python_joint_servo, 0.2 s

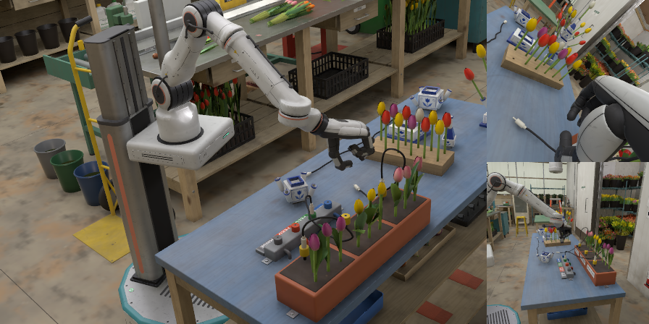R joints 20 33 94 -98 -54 76, 737 -71 136, 25 7 -96, 65 73 22, 11, tips 24 44 154, 25 90 156, 9 62 105, -14 57 94, -31 55 85. Torso joints 517. Base. Camera 1178 -1551 997, -43 77 -47, 89 44 -11
arm.servo_j([0.356, 0.580, 1.647, -1.702, -0.943, 1.328])
arm.gripper.move(0.011)
arm.move_thumb(0.024, 0.044, 0.154)
arm.move_index(0.025, 0.090, 0.156)
arm.move_middle(0.009, 0.062, 0.105)
arm.move_ring(-0.014, 0.057, 0.094)
arm.move_little(-0.031, 0.055, 0.085)
torso.move(0.517)
base.move(0.000, 0.000, 0.000)

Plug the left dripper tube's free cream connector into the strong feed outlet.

arm.servo_j([0.326, 0.603, 1.612, -1.827, -0.928, 1.570])
arm.move_index(0.025, 0.089, 0.156)
arm.move_little(-0.030, 0.055, 0.085)
